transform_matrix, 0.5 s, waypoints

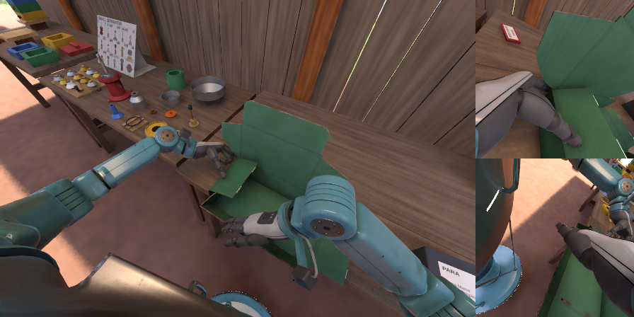R 266 11 881, -24 -19 -95, 24 94 -25, 29, tips 55 104 75, 26 143 97, 4 153 102. L 486 164 856, -33 -87 -38, -93 23 29, 70, tips 20 10 123, 15 -106 124, 6 -44 75. Base. Head 20 50. Camera 151 26 1332, 61 22 -76, 34 -94 0
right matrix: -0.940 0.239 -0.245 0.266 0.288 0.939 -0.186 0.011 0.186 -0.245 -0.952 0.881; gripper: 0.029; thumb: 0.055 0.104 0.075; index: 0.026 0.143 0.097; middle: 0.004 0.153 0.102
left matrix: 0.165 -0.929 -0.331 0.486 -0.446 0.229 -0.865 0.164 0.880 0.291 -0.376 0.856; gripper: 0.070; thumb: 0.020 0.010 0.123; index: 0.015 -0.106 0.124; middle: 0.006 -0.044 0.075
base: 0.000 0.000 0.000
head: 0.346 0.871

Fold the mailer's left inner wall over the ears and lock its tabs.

right matrix: -0.940 0.238 -0.246 0.267 0.286 0.941 -0.183 0.011 0.188 -0.243 -0.952 0.881; thumb: 0.056 0.103 0.075; middle: 0.004 0.153 0.103
left matrix: 0.139 -0.937 -0.321 0.483 -0.450 0.229 -0.863 0.163 0.882 0.265 -0.390 0.848; gripper: 0.067; thumb: 0.013 0.007 0.123
